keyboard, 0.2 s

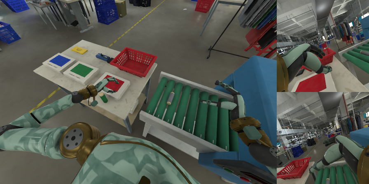R 277 297 194, -61 29 74, 68 -29 68, 81, tips 13 -10 103, 18 89 104, 3 90 105. L -136 446 327, 62 75 25, -31 52 -79, 40, tips 13 -13 105, 18 -66 105, 3 -66 106. Camera 1436, 0 84 55, 100 0 0

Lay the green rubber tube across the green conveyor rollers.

L> a35 s3 k6 q4 l3
